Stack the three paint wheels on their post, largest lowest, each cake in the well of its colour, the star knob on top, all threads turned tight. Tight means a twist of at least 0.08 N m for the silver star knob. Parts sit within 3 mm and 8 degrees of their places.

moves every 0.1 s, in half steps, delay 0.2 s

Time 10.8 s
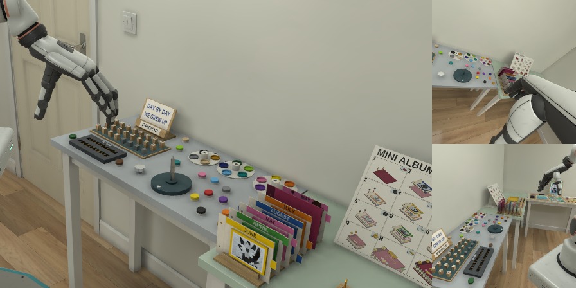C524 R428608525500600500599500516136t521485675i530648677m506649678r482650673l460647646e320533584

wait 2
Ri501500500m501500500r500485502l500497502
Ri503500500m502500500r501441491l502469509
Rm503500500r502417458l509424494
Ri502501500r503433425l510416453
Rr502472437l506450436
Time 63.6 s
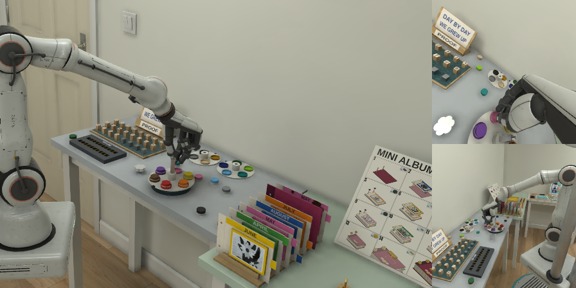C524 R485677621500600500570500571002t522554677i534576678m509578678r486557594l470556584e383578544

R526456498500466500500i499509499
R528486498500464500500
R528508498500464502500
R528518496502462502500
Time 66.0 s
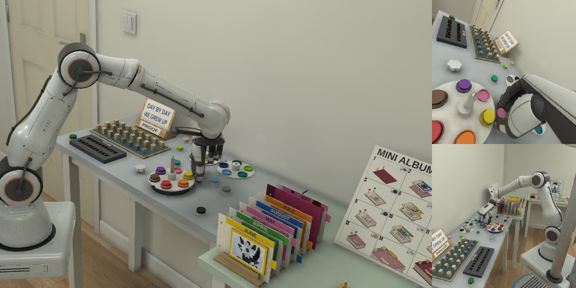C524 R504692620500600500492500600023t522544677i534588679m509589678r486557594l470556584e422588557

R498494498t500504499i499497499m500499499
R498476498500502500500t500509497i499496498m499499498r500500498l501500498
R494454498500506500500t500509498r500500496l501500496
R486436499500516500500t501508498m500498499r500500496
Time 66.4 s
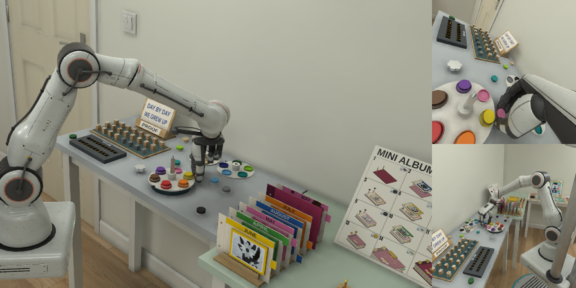C524 R504691620500600500492500600021t521544677i534585679m509587678r486557594l470556584e422588557

R478432499500528500500i499495499r500500496l500500496
R472442500500534500500m500497499r500500496l500501497
R472456498500536500500t501508498r499500496l501501497
R472470498500536500500t501509498m500496499r499501496l501501497
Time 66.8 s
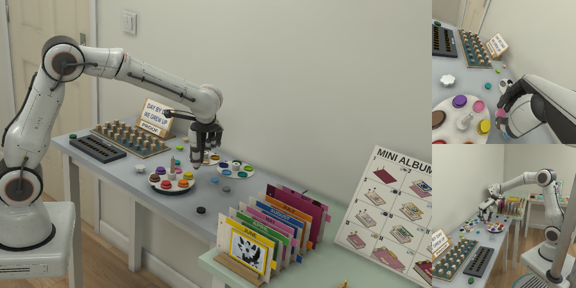C524 R501678621500600500508500600020t521545677i534586679m509587678r486557588l470556579e413584554

R470476500500536498500r500501496l500501497
R470480500500536498500i499494498r500501496l500501497
R472482500500536500500
R472488500500536500500r499502498l500501498
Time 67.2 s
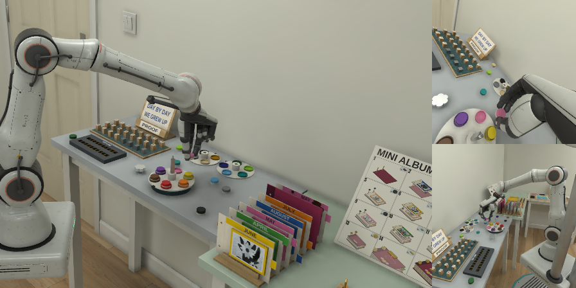C524 R495672620500600500535500594020t521546677i534586679m509587678r486558583l470558575e398579550

R472496500498536498500
R470516500498536500500
R474532500500532500500t502509498r500502498l500501499
R482546499500522500500
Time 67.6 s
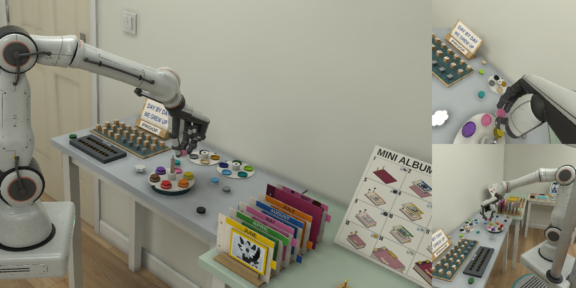C524 R489671621500600500560500580020t521545677i534585678m509587678r486559581l469559573e386578545

R490546499500512500500
R496532498500504500500
hold
hold
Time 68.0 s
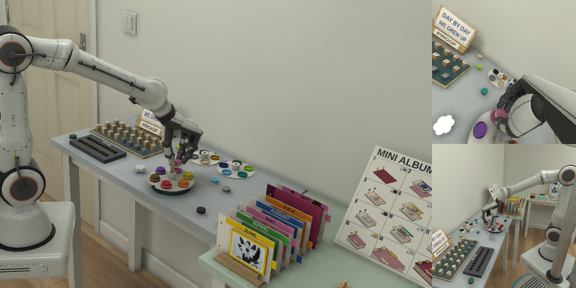C524 R486680620500600500571501570020t521545677i534585678m509587678r486561579l469560572e383578544

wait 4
R502498498
hold
R500500498
hold
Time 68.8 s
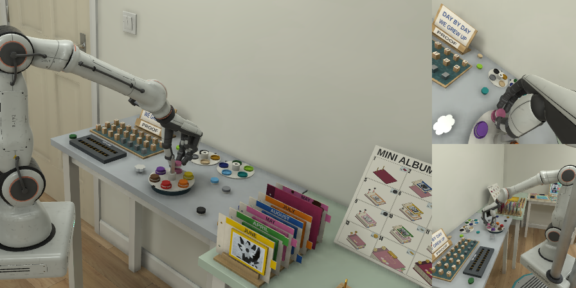C524 R486681620500600500571500571020t521545677i534585678m509587678r486561579l469560572e384578544

hold
R498504498
R498512498
R498514500
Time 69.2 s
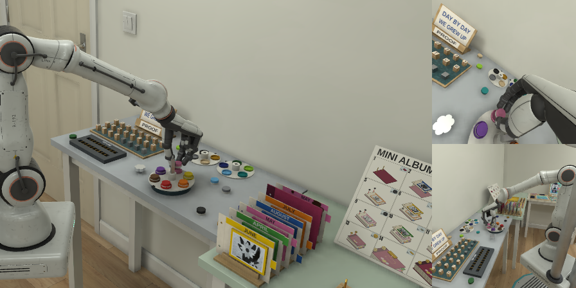C524 R486681620500600500571500571020t521545677i534585678m509587678r486561579l469560572e384578544

R498512500
R498510498
R500508498
R500504498
